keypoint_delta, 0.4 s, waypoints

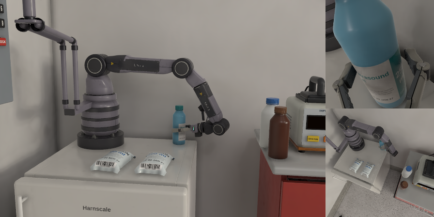R 70 339 1455, -84 17 52, 53 1 85, 69. Camera 406, 0 17 99, 100 0 0

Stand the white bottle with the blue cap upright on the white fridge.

R500500500488499481512500519
